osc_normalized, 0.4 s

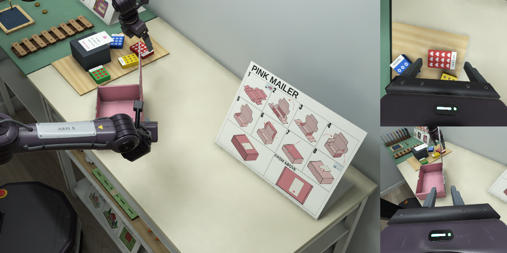R 573 -154 1008, 2 87 -50, 100 -4 -3, 36. L 570 421 865, 21 17 -96, 62 -78 0, 107. Base. Camera 649 -1207 2090, 5 69 -73, 100 -7 0

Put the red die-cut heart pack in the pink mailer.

[0.000, 0.000, 0.000, 0.000, 0.000, 0.000, 0.34, -0.022, -0.001, -0.188, 0.000, 0.000, 0.000, -0.94, 0.000, 0.000, 0.000]
